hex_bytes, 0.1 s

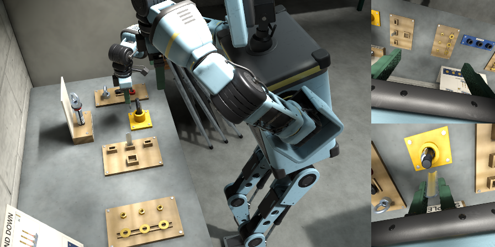R -263 976 1260, -2 100 1, 22 1 -98, 20. L -93 595 880, 0 100 1, 22 1 -98, 110. Base. Camera 1109, -2 66 75, 100 3 0

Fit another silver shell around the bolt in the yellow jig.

83E801833800800800DF4800800800800800800000800800800
